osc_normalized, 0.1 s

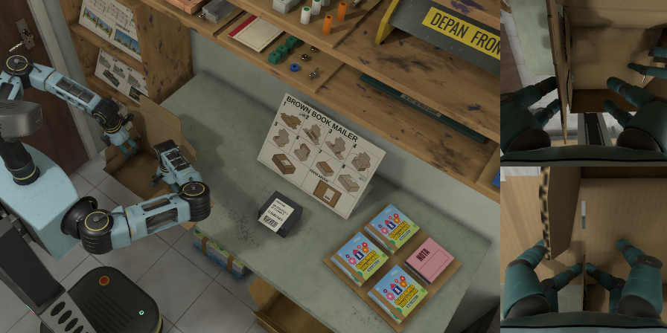R 443 -97 16, -3 0 -100, -1 100 0, 91, tips 21 -52 131, 19 55 132, -19 7 126, -19 -7 125. L 410 92 122, 7 -5 -100, 2 -100 5, 58, tips 19 37 119, 19 -38 119, -19 -38 119, -19 36 119. Base. Camera -183 -880 1541, 48 33 -82, 61 -79 4

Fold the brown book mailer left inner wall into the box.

[0.000, -0.002, 0.000, 0.000, 0.000, 0.000, -0.36, 0.000, 0.000, 0.000, 0.000, 0.000, 0.000, 0.000, 0.000, 0.000, 0.000, 0.000, 0.000, 0.001, 0.054, 0.046, 0.000, 0.000, 0.000, -0.03, 0.000, 0.000, 0.000, 0.000, 0.000, 0.000, 0.000, 0.000, 0.000, 0.000, 0.000, 0.000, 0.000, 0.000, 0.000]
